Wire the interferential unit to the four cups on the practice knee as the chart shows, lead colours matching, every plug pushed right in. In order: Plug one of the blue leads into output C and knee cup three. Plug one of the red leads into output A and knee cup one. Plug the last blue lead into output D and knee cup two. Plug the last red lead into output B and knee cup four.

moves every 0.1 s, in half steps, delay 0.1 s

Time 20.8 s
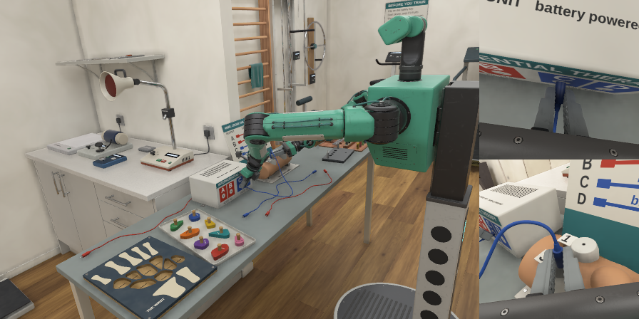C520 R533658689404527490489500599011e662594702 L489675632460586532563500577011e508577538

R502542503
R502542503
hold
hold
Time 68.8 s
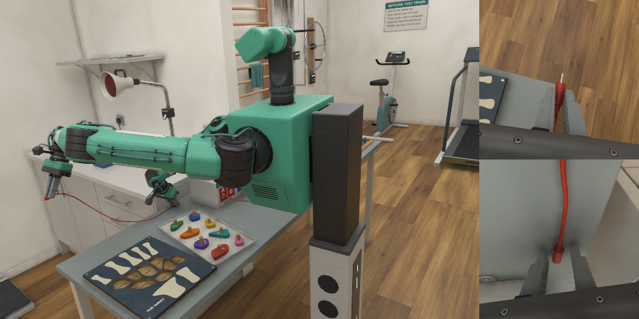C520 R408688618524587544413500549028e475592605 L319619519472587459417500556011e390558467

hold
hold
hold
R503500501500500500472
hold
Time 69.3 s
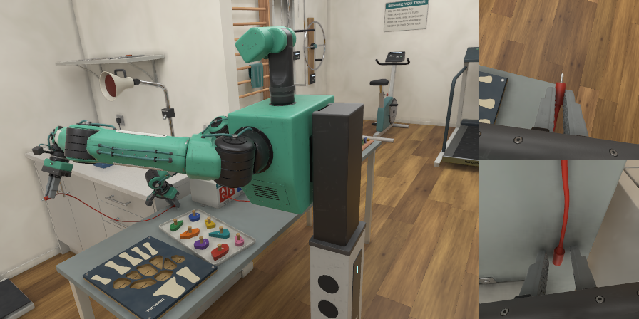C520 R408688618524586544413500549028e474592604 L320619519472587459417500556011e390558467

hold
hold
R503500501
hold
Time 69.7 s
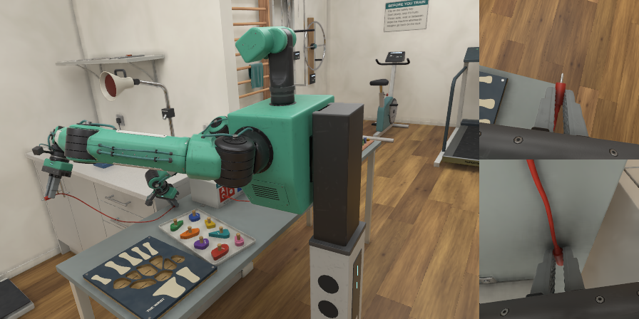C520 R408688618525586544413500548011e474592604 L320619519472587459417500556011e390558467

hold
hold
hold
hold
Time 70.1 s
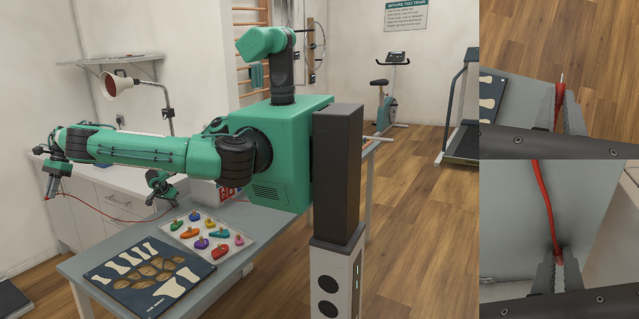C520 R408688618525586544413500549011e474592604 L320619519472587459417500556011e390558467

hold
hold
hold
hold
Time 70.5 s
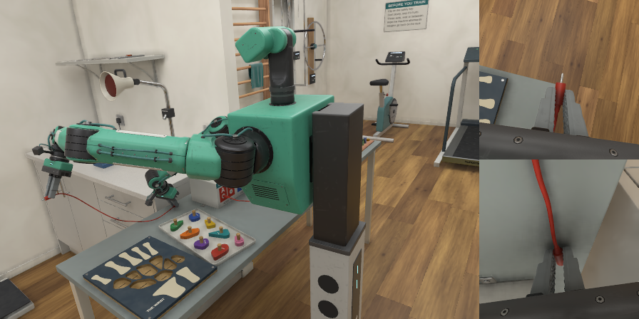C520 R408688618525586544413500549011e474592604 L320619519472587459417500556011e390558467

hold
R505478497497502502500 L507478503500502500500
R510452493493502507500 L510458508500506500500
R514418493490506514500 L518432512500514500500
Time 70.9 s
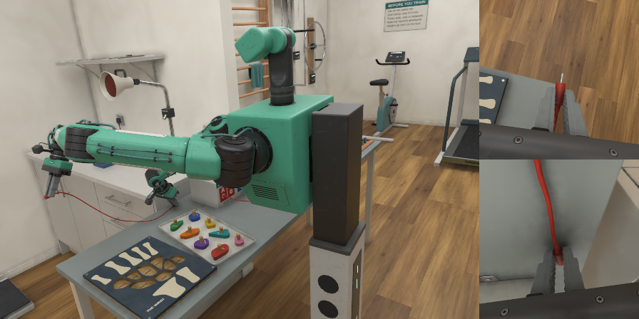C520 R408685618524587543413500549011e475591605 L320617519472587459418500557011e390558467

R518398495485508517500 L530418516500520500500
R521388498483510518500 L545420518500522500500e508458483
R522386500483510521500 L559434521500524500500e509458477
R521388503483510521500 L573456519500524500500e507466474
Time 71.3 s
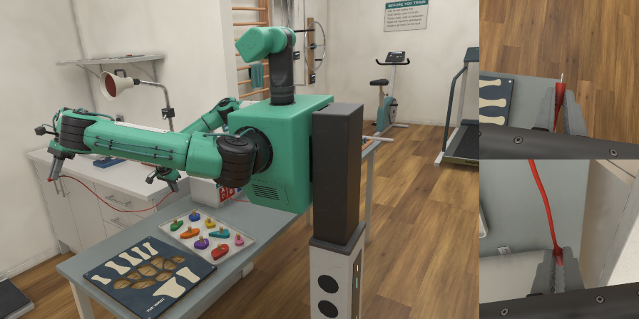C520 R411665617514593533416494554011e483575619 L326602523466587464427500569011e391550462

R522388507482510519500 L584474518500522500500
R527392516483510518500 L589490518500522500500
R534396523484510520500 L592498518500524500500
R544404533483510521500 L593506520499524498500
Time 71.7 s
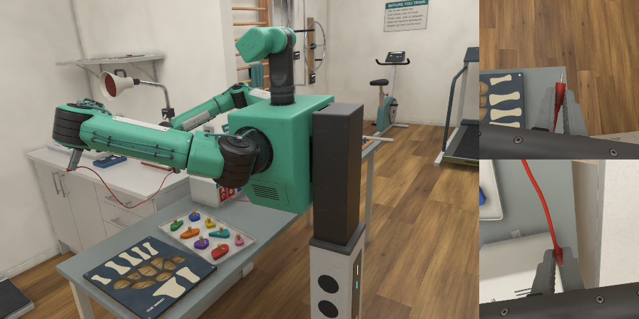C520 R416642619502598521422488561011e498561632 L343597527460587471440499580011e392543455

R553412544482510519500 L593508520499524498500e503492493
R560426554483510518500 L591510521500522500500
R565436562484510520500 L591512521500522500500
R569444567483510521500 L590516520499524498500
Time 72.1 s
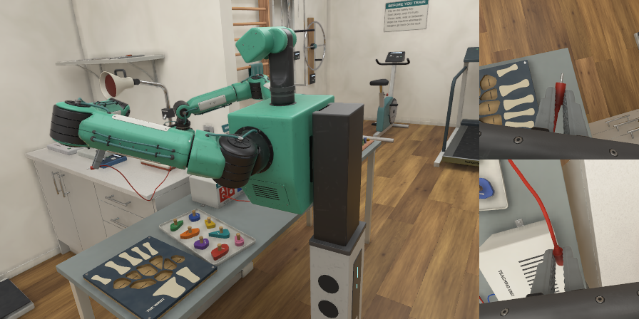C520 R426624629488599509428485568011e519555644 L362599531455586478455499589011e393541451

R570452569482510519500e613508533 L588516521501524497500
R568454570483510518500e609508523 L589516522502522499500
R567452568484510520500e605512517 L587518522500522500500
R561458560486508519500e589516511 L577518518500522500500
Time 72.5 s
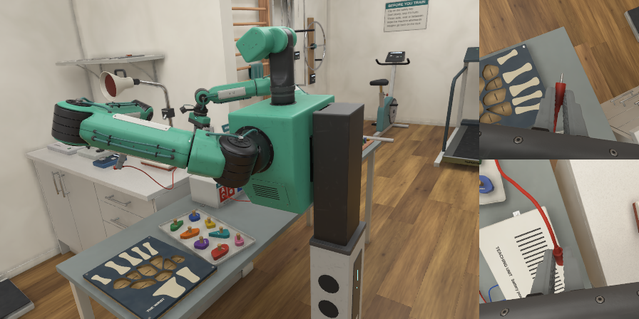C520 R441614644474597499436484575011e545555651 L381603536452586486471500596011e393541453

R552466552488506515500 L566512516499518498500
R536474536492504510500 L547508509501512497500
R525482524496504505500 L529506504502506499500
R511490509498502501500 L513504501
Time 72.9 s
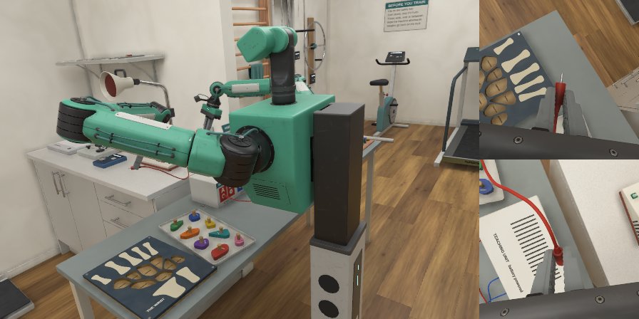C520 R451608654464593493441484579011e562558652 L393606540451587491482500598011e393541457

hold
hold
hold
R502496496 L502498496
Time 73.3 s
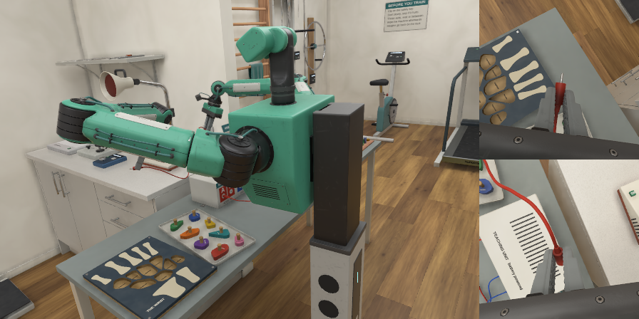C520 R451607655464593492442484580011e564559652 L394606540451587492482500598011e393541458

hold
R501496494 L501498494
R500496493 L498498494
hold
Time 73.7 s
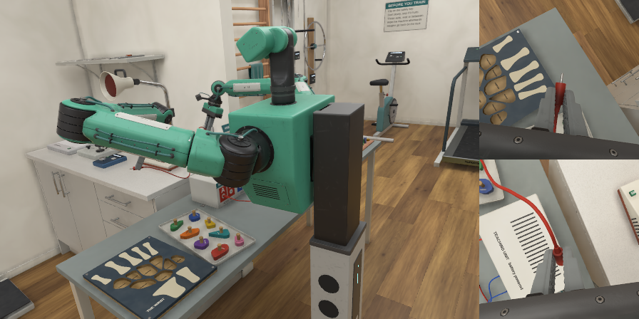C520 R451607655464593492442484580011e564559652 L394606540451587492482500598011e393541458

hold
hold
hold
B500499500
B497494498
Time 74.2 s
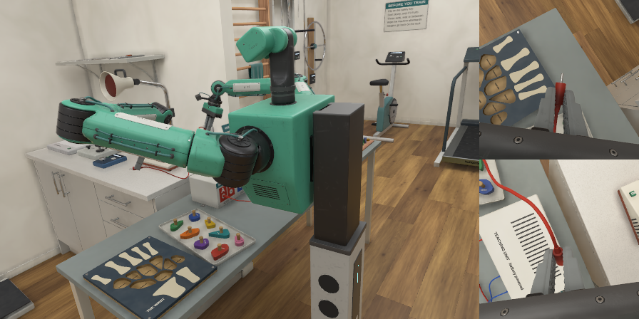C520 R451607655464593492442484580011e564559652 L394606540451587492482500598011e393541458

B491485494
L506498498 B485475489
B480466486
B475457482
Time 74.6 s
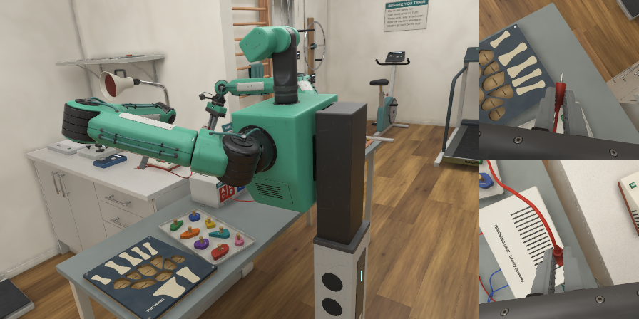C520 R459607658465593493443484580011e573559655 L399607544451587493484499599011e398542463

L505496504498500501500 B471450480
L503498500 B468446478
B466444476
B465442475
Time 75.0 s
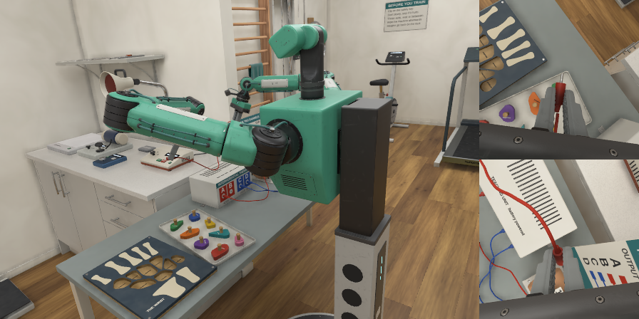C520 R491607673464593495448484584011e603559662 L425606562450587495490500599011e418541481

B466442475
B468445477
B470450479
B473455481
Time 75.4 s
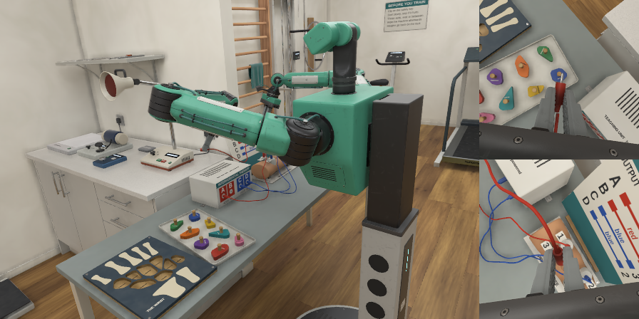C520 R530607687463593498454484587011e641559668 L457606582450586498497500600011e443541501

B478462484
B483471488
B489481492
B495491496
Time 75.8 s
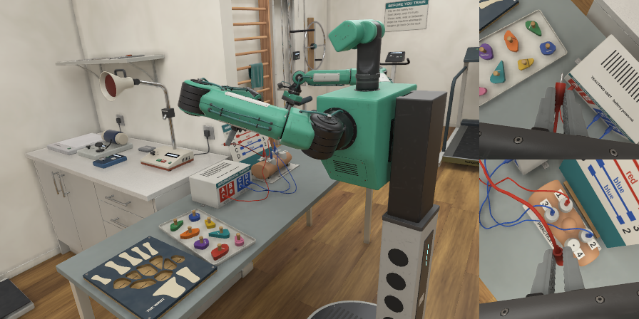C520 R557607695463593499458484589011e666559671 L479606593450586501502500600011e461542512

hold
hold
hold
hold
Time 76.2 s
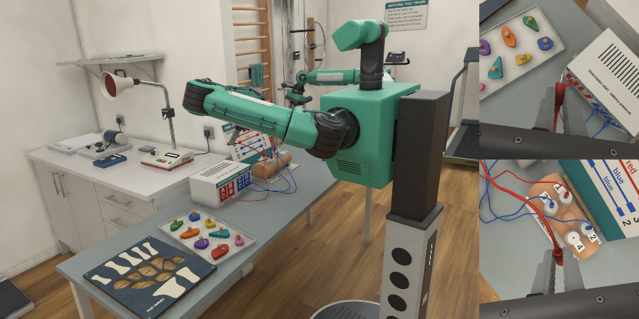C520 R559607696464593500458484590011e669559671 L480607594450587501502500600011e464542514

hold
hold
hold
hold
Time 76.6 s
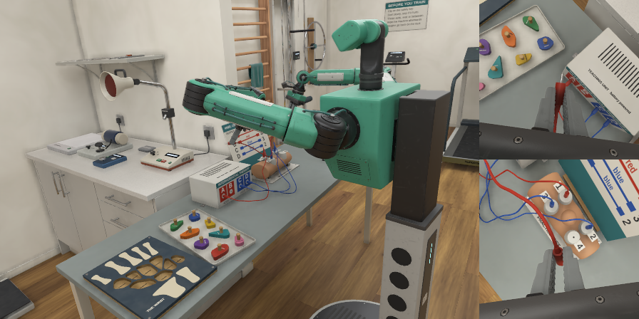C520 R560607696463593500459484590011e670559671 L481606595450587501502500600011e464541514

hold
hold
hold
hold
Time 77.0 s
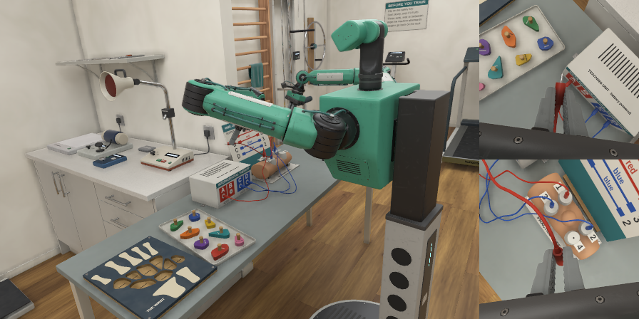C520 R560607696463593500459484590011e670559671 L481606595450587501502500600011e464542514

hold
hold
hold
R497512503499502504500 L501518504500504500500
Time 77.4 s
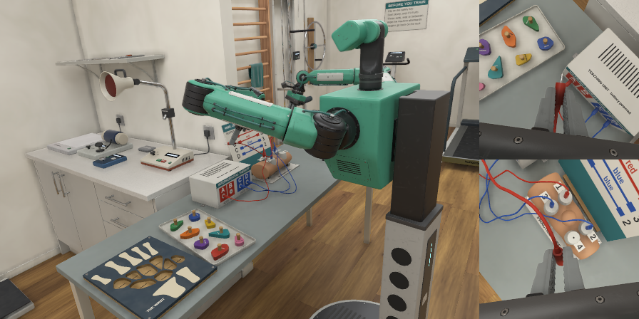C520 R560607696463593500459484590011e670559671 L481606595450587501502500600011e464541514

R493530510497504508500 L503542514500508500500
R490548518492506517500 L504570524500518500500
R486558523487510524500 L504586533500526500500e496544527
R486564523486512528500 L506596534501528499500e497548528
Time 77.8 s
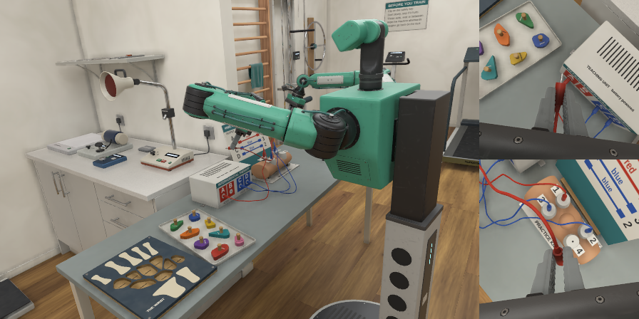C520 R558613698458591498462484591011e671562672 L481614598450587504509500600011e463546517

R486562523486512528500 L507596535501528499500e497552528
R486558523486512528500 L507596533501530499500e497554525
R486560523486512528500 L506596531500530500500e500556528
R486560523487512530500 L504596530500530500500e500556523
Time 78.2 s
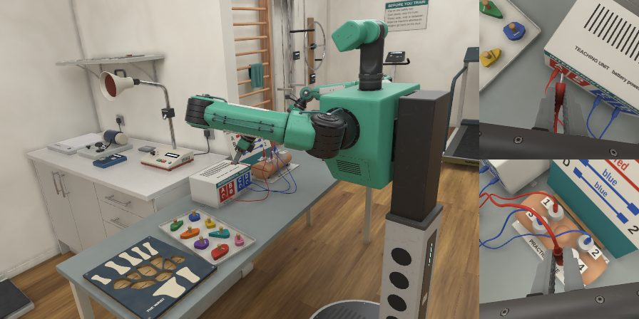C520 R555626704440580493473488595011e673571671 L482635606453587514529500596011e463556523

R486560523486512531500 L506598528501530499500e503556523
R487562521484512530500 L504598524501530499500
R487560518486512528500 L503596520503528500500
R490554513489510525500e493540496 L503588511503524500500e503554511
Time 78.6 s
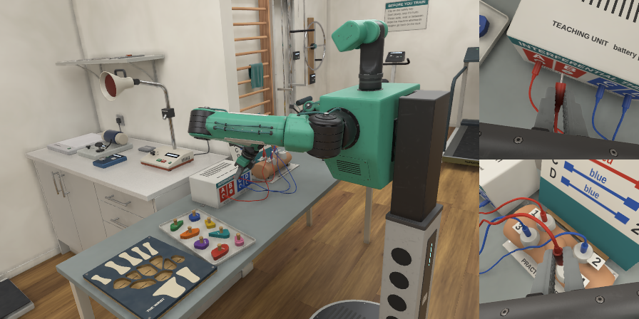C520 R553640709424564491483494598011e674582671 L483656612457587524549500587011e463568528

R493544507490510521500e490552496 L501574504500522500500e507542510
R496532504494506514500 L500554500500516500500e504532507
R500526500496504507500 L501534499500508500500
R500510497 L500516497
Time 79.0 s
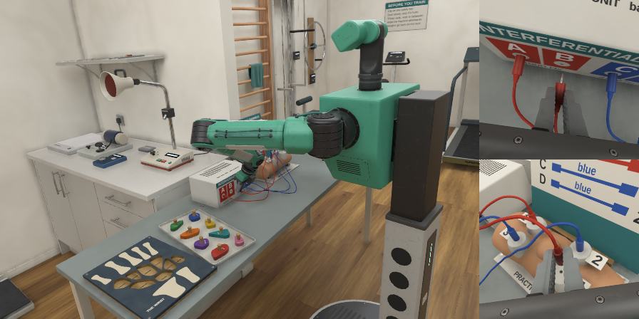C520 R551650712415552492490499600011e673593670 L483673614461587530562500578011e464577529

hold
L500498497501500499500
hold
hold
